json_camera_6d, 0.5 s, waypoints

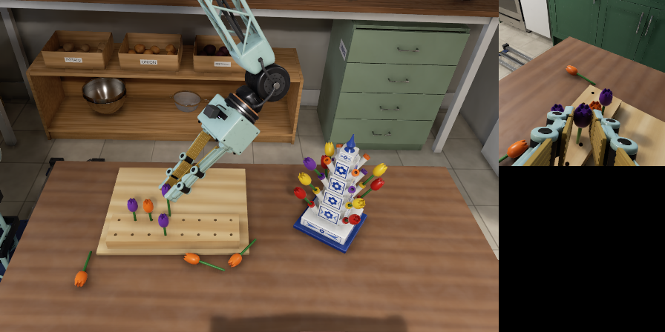R -183 52 1024, -66 74 8, -52 -54 66, 23. Base. Camera 870, 5 -75 -66
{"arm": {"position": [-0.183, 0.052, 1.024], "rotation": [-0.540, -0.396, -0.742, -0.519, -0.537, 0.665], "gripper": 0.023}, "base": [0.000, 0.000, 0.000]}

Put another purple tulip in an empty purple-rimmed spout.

{"arm": {"position": [-0.092, -0.010, 0.951], "rotation": [-0.856, -0.499, -0.135, 0.026, -0.302, 0.953], "gripper": 0.017}, "base": [0.000, -0.001, 0.000]}
